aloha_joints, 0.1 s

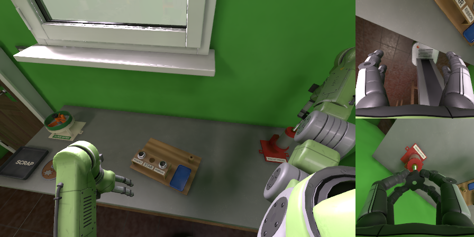R joints 52 52 44 17 120 148 -49, 442 -668 321, 0 0 -100, -46 89 0, 21, tips 19 -18 145, 18 18 145, -18 19 146, -18 -19 146. L joints -3 -61 96 84 105 165 -162, 343 182 202, 0 0 -100, 0 -100 0, 126, tips 18 74 147, 18 -74 147, -18 -74 147, -18 74 147. Torso joints 794. Base. Camera 110 -19 801, 67 -15 -73, -22 -98 0
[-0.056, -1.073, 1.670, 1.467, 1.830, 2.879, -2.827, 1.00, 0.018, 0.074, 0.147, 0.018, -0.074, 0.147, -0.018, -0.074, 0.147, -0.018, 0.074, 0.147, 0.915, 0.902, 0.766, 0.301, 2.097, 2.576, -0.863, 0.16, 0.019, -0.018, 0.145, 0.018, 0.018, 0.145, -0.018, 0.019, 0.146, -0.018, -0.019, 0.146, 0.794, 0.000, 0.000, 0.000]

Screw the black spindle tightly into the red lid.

[-0.056, -1.072, 1.671, 1.465, 1.829, 2.880, -2.828, 1.00, 0.018, 0.074, 0.147, 0.018, -0.074, 0.147, -0.018, -0.074, 0.147, -0.018, 0.074, 0.147, 0.911, 0.894, 0.773, 0.303, 2.096, 2.579, -0.861, 0.05, 0.018, -0.003, 0.139, 0.019, -0.003, 0.137, -0.017, -0.004, 0.137, -0.017, 0.004, 0.136, 0.794, 0.000, 0.000, 0.000]
